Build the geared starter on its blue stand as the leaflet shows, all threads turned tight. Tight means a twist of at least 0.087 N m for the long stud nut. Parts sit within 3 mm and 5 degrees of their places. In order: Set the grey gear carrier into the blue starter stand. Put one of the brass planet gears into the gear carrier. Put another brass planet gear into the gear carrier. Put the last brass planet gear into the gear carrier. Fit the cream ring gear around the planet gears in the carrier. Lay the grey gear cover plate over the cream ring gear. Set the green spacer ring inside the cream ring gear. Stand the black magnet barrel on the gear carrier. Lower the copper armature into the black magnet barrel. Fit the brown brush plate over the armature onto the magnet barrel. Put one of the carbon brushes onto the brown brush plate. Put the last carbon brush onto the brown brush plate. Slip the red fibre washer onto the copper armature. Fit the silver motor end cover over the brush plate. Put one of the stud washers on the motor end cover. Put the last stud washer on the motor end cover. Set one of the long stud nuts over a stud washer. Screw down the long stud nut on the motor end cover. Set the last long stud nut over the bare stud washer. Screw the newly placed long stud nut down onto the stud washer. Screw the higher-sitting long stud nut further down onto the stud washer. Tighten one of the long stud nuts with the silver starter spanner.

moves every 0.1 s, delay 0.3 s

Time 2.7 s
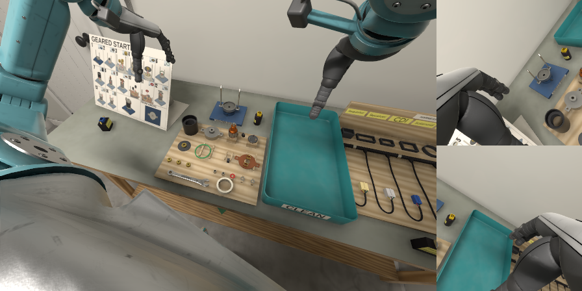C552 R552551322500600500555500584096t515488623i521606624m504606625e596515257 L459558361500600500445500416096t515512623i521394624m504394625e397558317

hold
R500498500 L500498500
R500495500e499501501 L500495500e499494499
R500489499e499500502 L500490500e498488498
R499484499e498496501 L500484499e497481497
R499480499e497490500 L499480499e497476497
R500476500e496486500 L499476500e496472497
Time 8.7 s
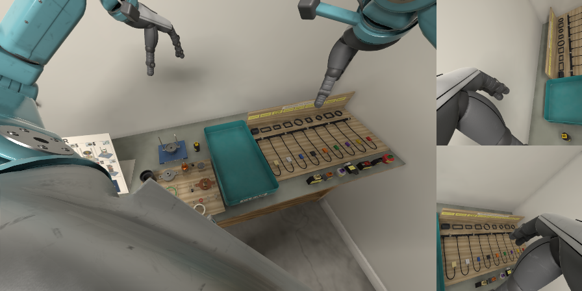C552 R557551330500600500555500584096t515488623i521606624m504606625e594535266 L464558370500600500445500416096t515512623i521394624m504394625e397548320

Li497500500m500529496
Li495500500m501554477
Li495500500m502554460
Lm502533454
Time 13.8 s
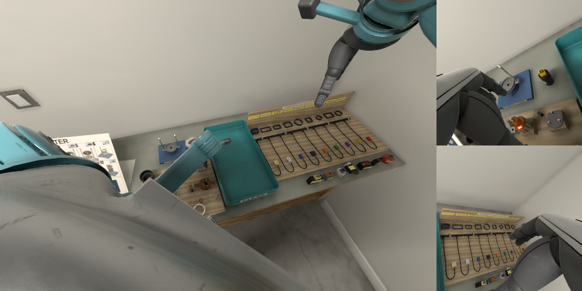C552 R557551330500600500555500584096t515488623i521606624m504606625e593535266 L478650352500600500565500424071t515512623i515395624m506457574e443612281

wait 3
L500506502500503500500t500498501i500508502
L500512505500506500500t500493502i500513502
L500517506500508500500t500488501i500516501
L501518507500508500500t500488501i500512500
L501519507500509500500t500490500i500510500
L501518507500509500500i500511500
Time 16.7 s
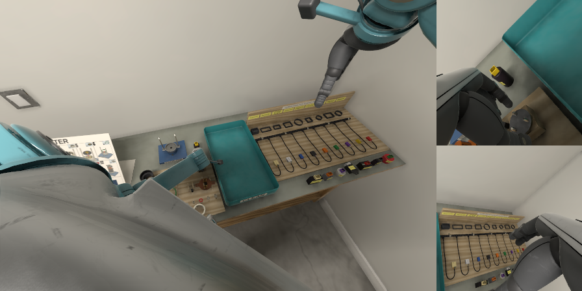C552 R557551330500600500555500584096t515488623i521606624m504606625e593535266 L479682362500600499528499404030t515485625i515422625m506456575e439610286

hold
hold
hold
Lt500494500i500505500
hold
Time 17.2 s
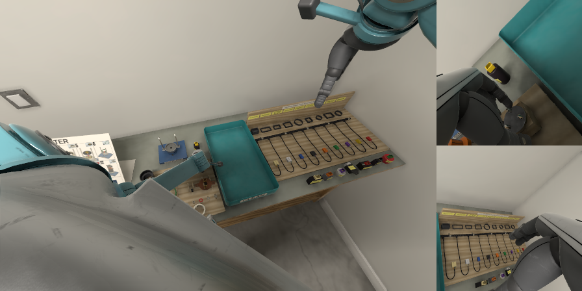C552 R557551330500600500555500584096t515488623i521606624m504606625e593535266 L479685362500600499528499404030t515485625i515422625m506456575e439610287

hold
Lt500495500i500504500
Lt500500499i500504500
Lt500501500i500501500
Lt500496499i500503499m500500499
Lt500491499i500506499m500500497
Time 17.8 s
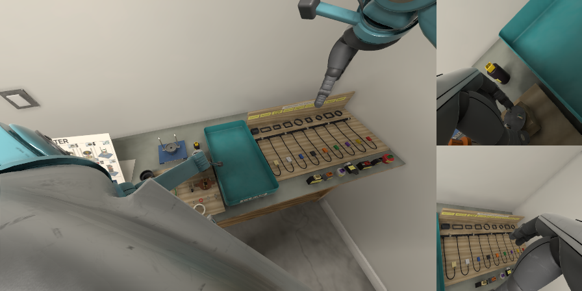C552 R557551330500600500555500584096t515488623i521606624m504606625e594535266 L479685362500600499528499404023t515480625i515427625m506457575e439610287

Li501507499
Lm500500497
Lt501492499i501507499m500500497
Lm500500497
Lm500500497
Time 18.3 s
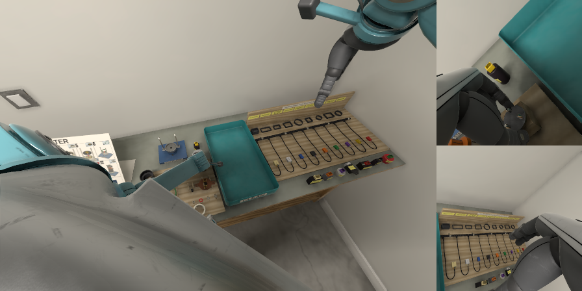C552 R557551330500600500555500584096t515488623i521606624m504606625e593535266 L479685362500600499528499404021t515479624i516428625m506456572e439610287

L500498500m500500497
L500491500
L500482501m500500497
L500477500t500492499i500508499m500500497
L498475501t500495499i500506499
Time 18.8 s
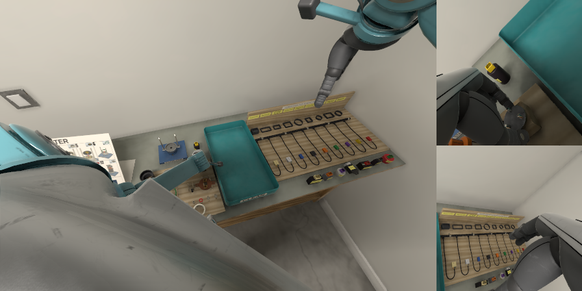C552 R557551330500600500555500584096t515488623i521606624m504606625e593535266 L479685362500600499528499404021t515479624i516428625m506456568e439610287

L488474508t500496499i500504499m500499500
L476474515
L467472521t500494499i501505499m500500502
L462470524i501506499m500500501e471485514
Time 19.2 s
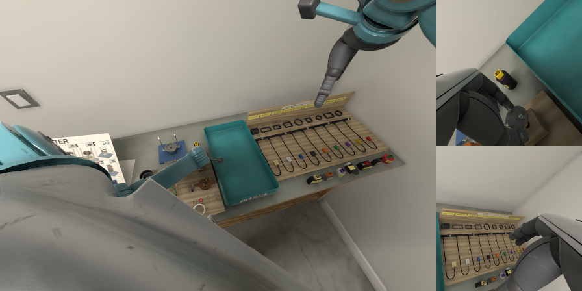C552 R557551330500600500555500584096t515488623i521606624m504606625e594535266 L479676362500600500528499404020t515478625i515429625m506456565e436610286

L460469525t500493499i501507499e470483516
L460469526t500492499m500500499
L460469525i501508499m500499498
L459468525m500499497
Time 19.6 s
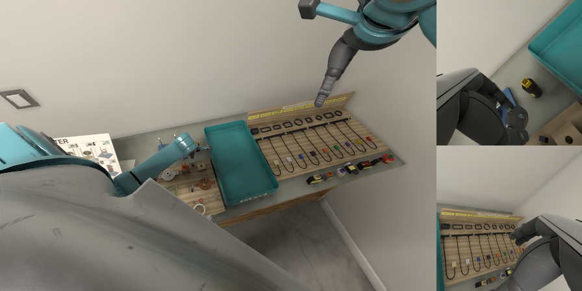C552 R557551330500600500555500584096t515488623i521606624m504606625e594535266 L466665370500600499528499404020t515478624i515429625m506456566e426605290

L460469525
L462472524
L472488518
L483503511
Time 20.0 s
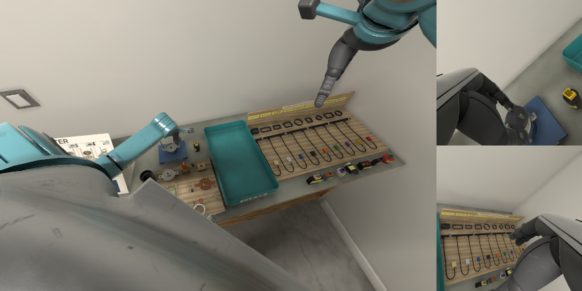C552 R557551330500600500555500584096t515488623i521606624m504606625e594535266 L449651380500600499528499404020t515477624i515429625m506455564e415598296

L493507505
hold
hold
L500501499t501495499i501505499
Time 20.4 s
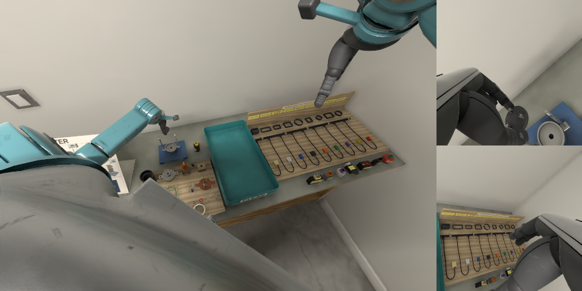C552 R557551330500600500555500584096t515488623i521606624m504606625e594535266 L437646388501600499528499404020t515478624i515429625m506455563e410593299

Lt501496499i500504499m500501502
Lm500501503
L499502500502501500500i500504499m500501504
L499506500
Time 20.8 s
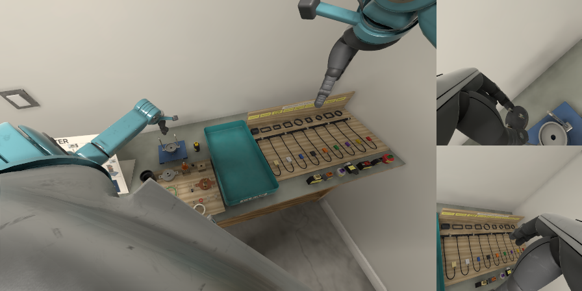C552 R557551330500600500555500584096t515488623i521606624m504606625e594535266 L437647388500600499528499404020t515478624i516429625m506455563e410593300

L499510500502501499500
L499519500
L499531500501500500500
L500539500
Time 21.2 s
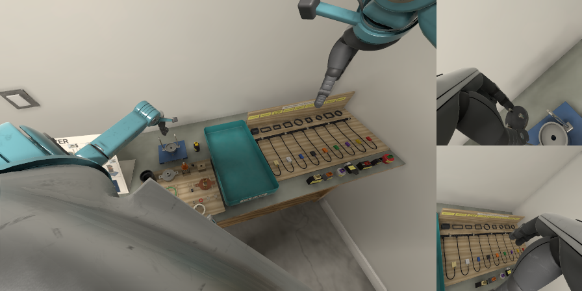C552 R557551330500600500555500584096t515488623i521606624m504606625e594535266 L436648388500600501527501404020t515478624i515429625m506456567e410593299

L500541500
L501538500
L501531500t500494499i501506499
L500520499t500493499m500500499
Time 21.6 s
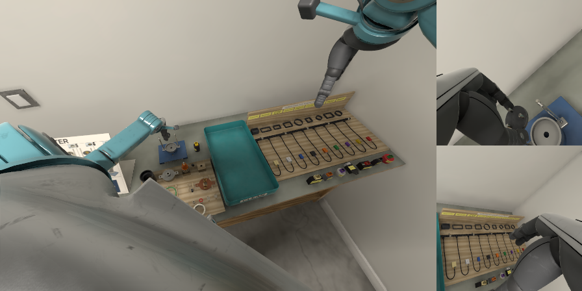C552 R557551330500600500555500584096t515488623i521606624m504606625e594535266 L436659388501600502527502404020t515478624i515429625m506456567e414596298

Li501507499m500500498
L500501500
Lt500496500i500504500
Lm500500501
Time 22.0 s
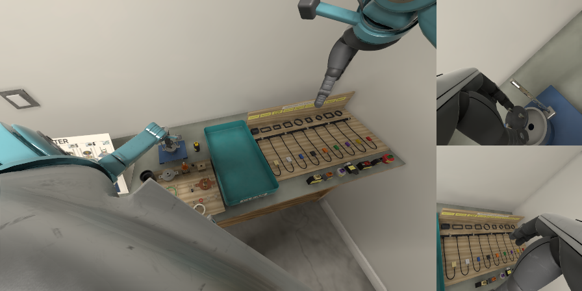C552 R557551330500600500555500584096t515488623i521606624m504606625e593535266 L436673388501600502526502404020t515478624i515429625m506456567e420600298

L500500500i500504499m500500502
L500502500t500496499
L500504501
L500505501500501501500
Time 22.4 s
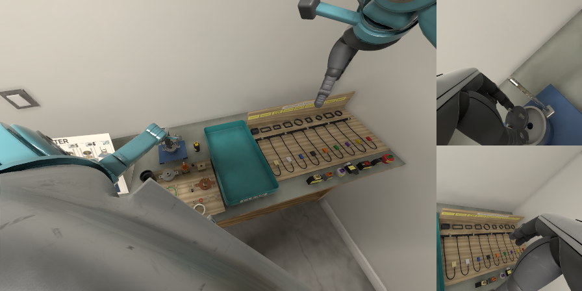C552 R557551330500600500555500584096t515488623i521606624m504606625e594535266 L436673388501600502526502404020t515478625i515429626m506456565e420600298

L500505500
L500505500
L500505500
L499505500
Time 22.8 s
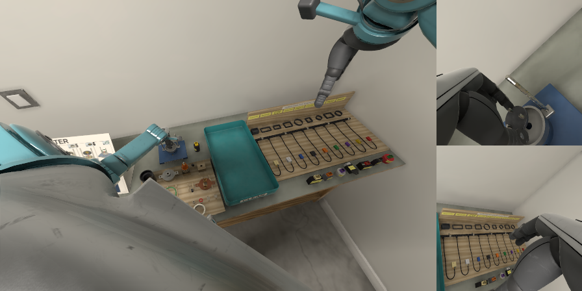C552 R557551330500600500555500584096t515488623i521606624m504606625e594535266 L436674389500600502526502403020t515478624i515429625m506456567e421600299

L500504500
L500500500
Lt500495499
hold
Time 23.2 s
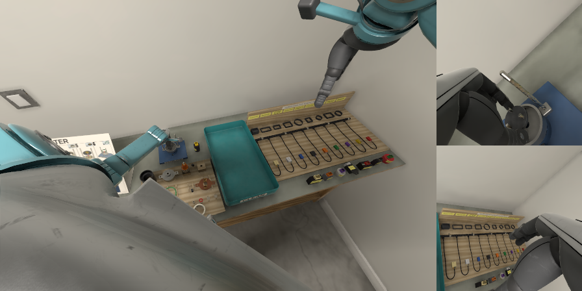C552 R557551330500600500555500584096t515488623i521606624m504606625e594535266 L436676389500600503526502403020t515478624i515429625m506456567e422600299

hold
Li501505499
hold
Lt500496500i501504500
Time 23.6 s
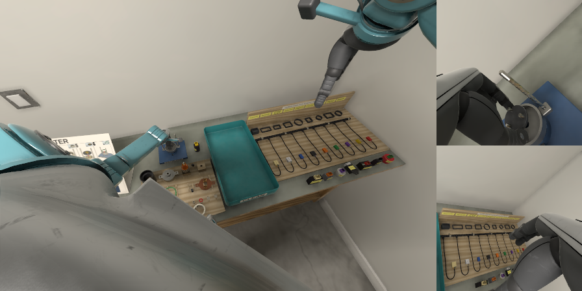C552 R557551330500600500555500584096t515488623i521606624m504606625e594535266 L436676389500600502526502403020t515478624i515429625m506456567e422600299

L499497500
L499494500
L500493500
L500493499
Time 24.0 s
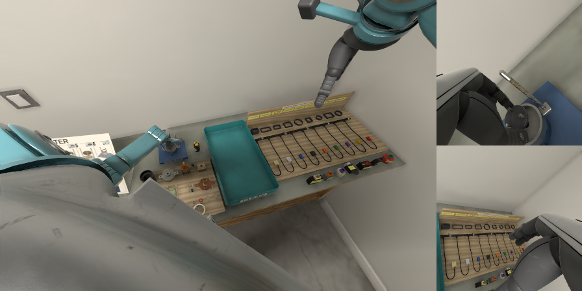C552 R557551330500600500555500584096t515488623i521606624m504606625e594535266 L436676389500600502526502403020t515478624i515429625m506456567e422600299

L500495499
hold
hold
hold
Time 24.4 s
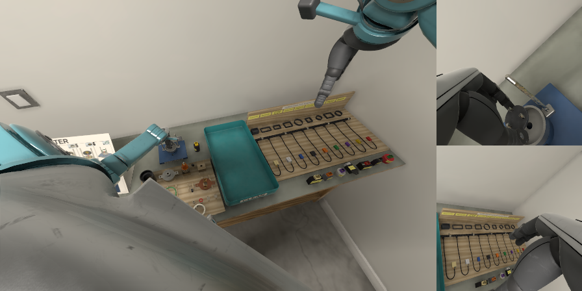C552 R557551330500600500555500584096t515488623i521606624m504606625e594535266 L436674389500600503526502403020t515478625i516429626m506456567e421600299

L500501501t500495499i500505499
L500502501499499499500t500494499i500506499
L500504500m500500499
L500504500499500498500t501493498i501507498m500500498
L500504500499500498500t501492498i501508498
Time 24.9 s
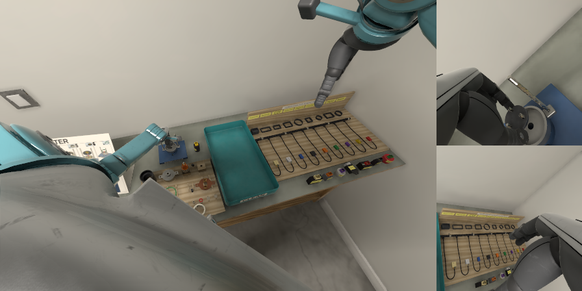C552 R557551330500600500555500584096t515488623i521606624m504606625e594535266 L436673389500600502526502403020t515478625i515429626m506456567e420600299

L499503500499500498500m500499497
L500504500499500499500
L500505500m500499498
L501506500
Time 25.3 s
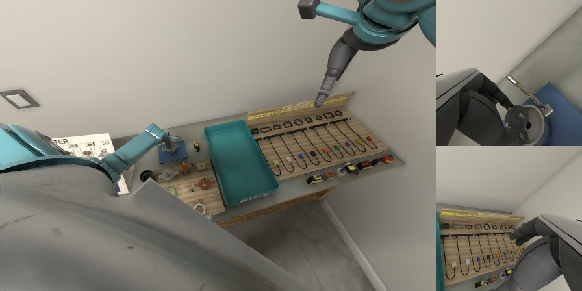C552 R557551330500600500555500584096t515488623i521606624m504606625e594535266 L436675389503600501527500404019t515477624i515430625m506456566e421600300

L500506500t500493499i501507499
L500499500
Lt501492499
Lt501495499i500503499
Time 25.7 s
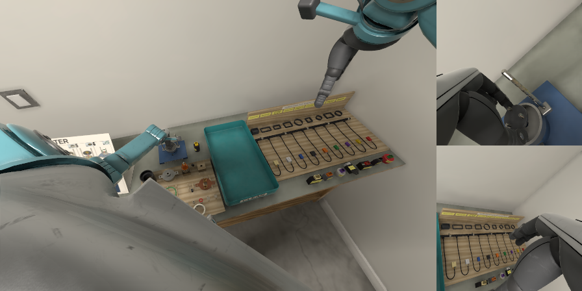C552 R557551330500600500555500584096t515488623i521606624m504606625e593535266 L436677389503600500526499404019t515478624i515431625m506455563e422600301

Lt500496500i500503500
Lt500497500
Lt500497500i500503500
Lt500499500i500501500
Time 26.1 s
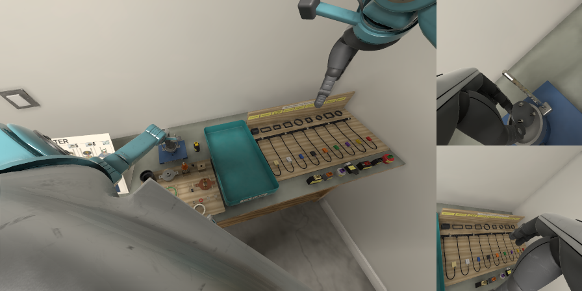C552 R557551330500600500555500584096t515488623i521606624m504606625e594535266 L436676389503600500526499404008t516469623i516437624m506455563e422600300

L500497500m500501502
L500494500m500501503
L500492500m500501504
L500493500
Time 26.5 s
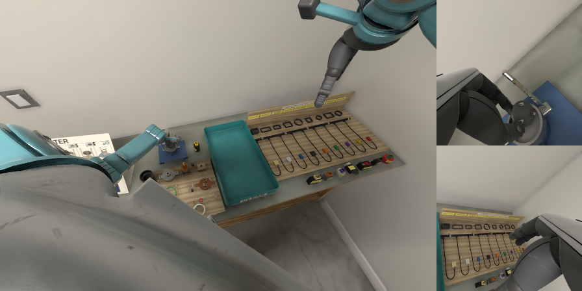C552 R557551330500600500555500584096t515488623i521606624m504606625e594535266 L436676389503600500526499404006t515468623i516438624m506455563e422600300

L500495500t500499500i500501500
Lt499499501i499501501m500500508
hold
Lt500498501i500502501
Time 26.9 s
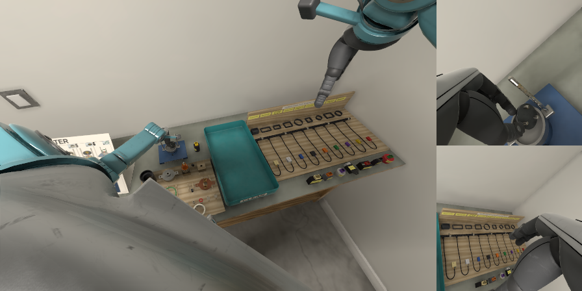C552 R557551330500600500555500584096t515488623i521606624m504606625e594535266 L436674389503600500526499404005t516467623i516438624m506456567e420599300

L500500500t500497500i500504500
Lt500496500i500505500
Lt500496500i501505500
Li501505500
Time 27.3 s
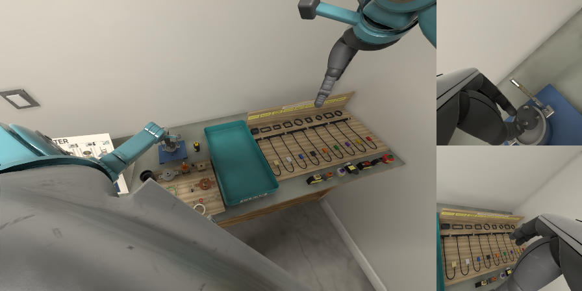C552 R557551330500600500555500584096t515488623i521606624m504606625e594535266 L436673389503600500526499404003t515466624i516439626m506456574e420599300

Lt500496500i501506500
Lt500496500
Lt500496500i500504499
Lt500499500i500504499
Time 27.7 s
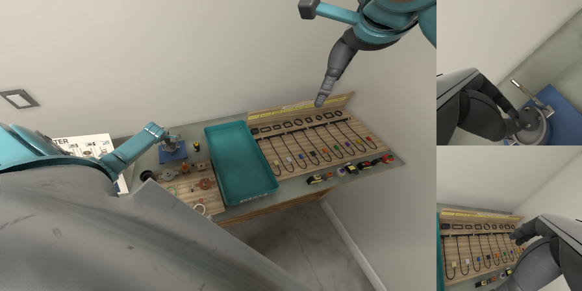C552 R557551330500600500555500584096t515488623i521606624m504606625e594535266 L436673389503600500526499404000t515462624i516445626m506456574e420599300

L500500500t501498499i501505499m500500499
L501497500500502500500t500505500i500497501
L501495500500504500500t500517500i499482501
L501496500500506500500t500523500i498475501m500500501
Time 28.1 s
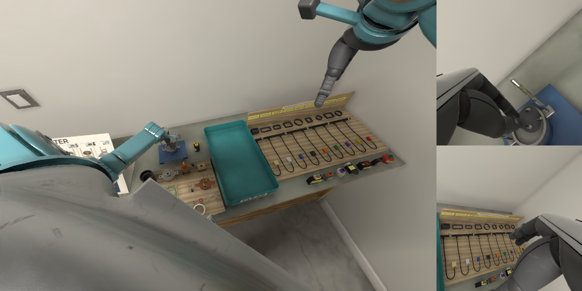C552 R557551330500600500555500584096t515488623i521606624m504606625e594535266 L436673389503600500526499404000t515460625i516447626m506456574e420599300

L501499501500508499500t500520500i499476499m500500501
L501500501499510499500i499487498
L501500501499510500500
L501500501500510500500
